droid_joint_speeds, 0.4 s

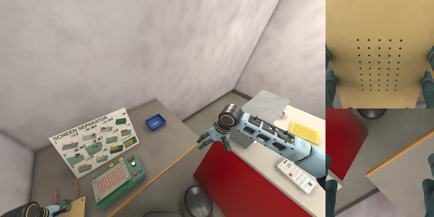R joints 47 61 -56 115 70 -94 -42, 418 -257 255, 0 0 -100, 0 100 0, 112, tips 19 -66 131, 19 66 131, -19 66 131, -19 -66 131. L joints -49 13 36 116 35 -79 -3, 148 455 68, 0 0 -100, -92 -39 0, 107, tips 18 61 131, 19 -62 131, -19 -63 131, -19 61 132. Torso joints 921. Base. Head 0 43. Camera 135 1 776, 73 0 -68, 0 -100 0

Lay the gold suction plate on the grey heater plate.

[0.00, 0.00, 0.00, 0.00, 0.00, 0.00, 0.00, 0.00, 0.000, 0.000, 0.000, 0.000, 0.000, 0.000, 0.000, 0.000, 0.000, 0.000, 0.000, 0.000, 0.00, 0.00, 0.01, 0.03, 0.01, -0.03, 0.02, 0.18, 0.000, 0.000, 0.000, 0.000, 0.000, 0.000, 0.000, 0.000, 0.000, 0.000, 0.000, 0.000, 0.000, 0.000, 0.000, 0.000, 0.00, 0.00]
